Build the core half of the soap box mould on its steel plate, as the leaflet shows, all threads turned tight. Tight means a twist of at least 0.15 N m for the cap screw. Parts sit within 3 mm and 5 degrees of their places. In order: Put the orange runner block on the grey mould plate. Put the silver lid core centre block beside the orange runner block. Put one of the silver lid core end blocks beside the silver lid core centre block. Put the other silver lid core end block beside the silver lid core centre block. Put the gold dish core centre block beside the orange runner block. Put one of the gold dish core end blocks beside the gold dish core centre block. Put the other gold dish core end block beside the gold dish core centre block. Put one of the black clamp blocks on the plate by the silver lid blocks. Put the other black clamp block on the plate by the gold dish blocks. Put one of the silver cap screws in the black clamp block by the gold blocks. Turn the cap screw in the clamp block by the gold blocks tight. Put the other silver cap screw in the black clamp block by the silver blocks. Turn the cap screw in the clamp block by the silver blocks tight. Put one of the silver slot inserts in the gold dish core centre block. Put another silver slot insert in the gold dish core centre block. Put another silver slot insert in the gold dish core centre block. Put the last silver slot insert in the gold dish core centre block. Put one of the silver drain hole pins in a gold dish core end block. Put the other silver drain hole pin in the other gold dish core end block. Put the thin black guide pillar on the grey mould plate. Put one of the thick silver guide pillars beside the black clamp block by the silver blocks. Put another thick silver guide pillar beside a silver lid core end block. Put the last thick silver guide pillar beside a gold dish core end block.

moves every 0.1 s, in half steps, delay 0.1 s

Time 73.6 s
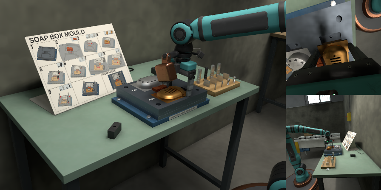C525 R540610500500600500565500424092

hold
R502500499501500502510
hold
hold
hold
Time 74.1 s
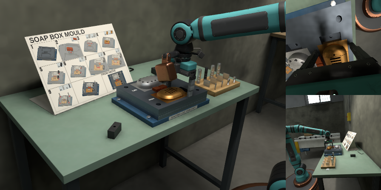C525 R540610500499600500565500424102

R502494499
R502478499
R496456495502502499500
R487434485502506499500
R464432465500518500496
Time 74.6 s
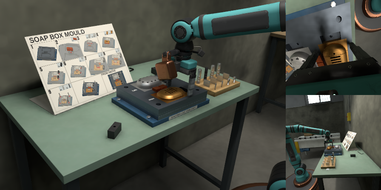C525 R540608500499600500564501423102

R435444438500534500500
R409468413498546501500
R391492397500554500500
R384508389498558501494
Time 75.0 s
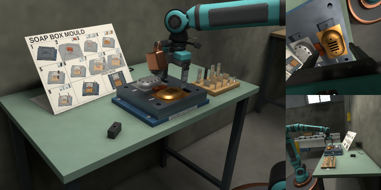C525 R531598492499600501552501415098

R384516387498560501500
R381518386498560501500
R381518386498560501500
R381520386499560502495
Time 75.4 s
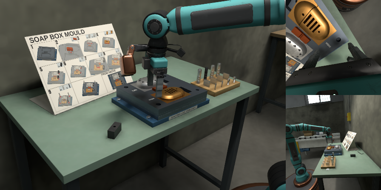C525 R512600474500600500521500402092

R384520389499560502500
R393526395499556502500
R402534406498550501500
R425546427498538501500
